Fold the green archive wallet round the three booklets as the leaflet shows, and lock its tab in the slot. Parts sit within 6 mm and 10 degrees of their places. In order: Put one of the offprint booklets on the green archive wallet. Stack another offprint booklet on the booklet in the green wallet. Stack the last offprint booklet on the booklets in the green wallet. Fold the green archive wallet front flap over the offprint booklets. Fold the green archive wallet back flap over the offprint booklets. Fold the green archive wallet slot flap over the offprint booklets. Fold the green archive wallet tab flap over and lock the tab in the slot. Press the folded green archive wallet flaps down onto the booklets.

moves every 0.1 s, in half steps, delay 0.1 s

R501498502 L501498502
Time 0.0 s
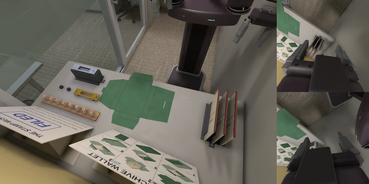C557 R524610446525594475568501573094e546519506 L607619382474593476596525493094e630521449

B502498502
B506491507
B512483513
B518474520
B524466526
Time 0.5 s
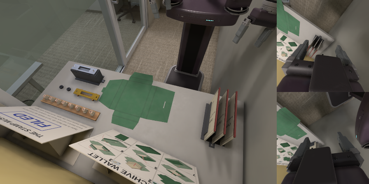C557 R522610445525594476567502575094e542519504 L607619381474593475596526495094e627521449

B529459531
B534453536
B538448540
B540445543
L496500498 B542444544
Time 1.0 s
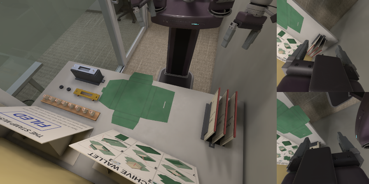C557 R500610429528594479556502583094e516519492 L592619377477593472596526508094e606521447

B542443544
R500500500 B542443544
B540446543
B537450540
R506498501 B533454536
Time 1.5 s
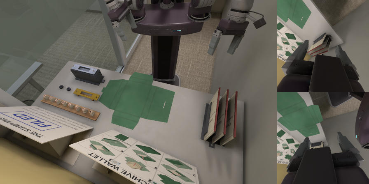C557 R476610406531594484543501591094e483519471 L575619369482593469594525523094e579521441

B528460530
B524467525
B518475519
B511484513
B505493506
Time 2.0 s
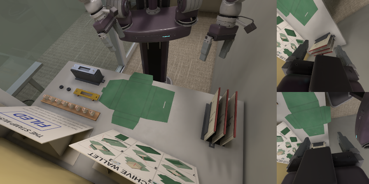C557 R464610390533594487534501594094e463519455 L566619363486593467591525532094e562521435

hold
hold
hold
hold
hold
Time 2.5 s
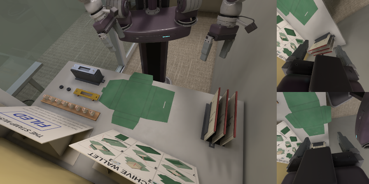C557 R465610390532594487533501594094e461519453 L567619364485593467591526532094e561521434

hold
hold
hold
R495512494489474506460 L502498489493534488460
R489526486480446513460 L502498473489568476460
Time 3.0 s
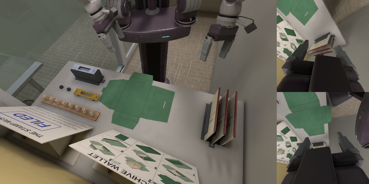C557 R464610389532594487532502595094e461519453 L567619363485593467592525530093e561521434

R487534480476432515467 L502500466487584470460
R487534480476432515500 L502500466484584469470
R487534482478432517500 L503500468484584469500
R488532484478434517500 L503500468484582469500
R488532484478432517500 L503500468484584469500
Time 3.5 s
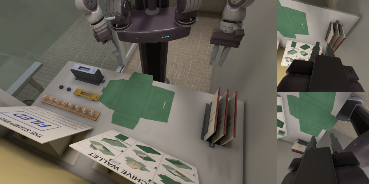C557 R461619384527595486471522593050e459520445 L567619354485593466590499457024e562523428

R487532482479432516500 L502504469484584469500
R487532482480432517500 L503506470484584469500
R488534484480432517500 L503506470483582468500
R488532484482432519500 L504506469483582468500
R488532484483430518500 L503508470483584468500
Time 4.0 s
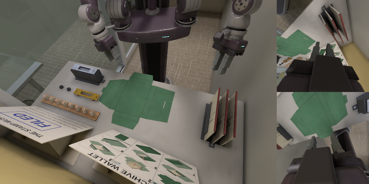C557 R458629379521596485420526554050e457522436 L568621346484592464532470410024e563526421

R487532482483430518500 L503508470483582468500
R487532482484432519500 L503508470482582466500
R488532484484432519500 L503510470484582465500
R488532484486430518500 L503510470484582465500
R488532484489432518500 L504510472485582466500
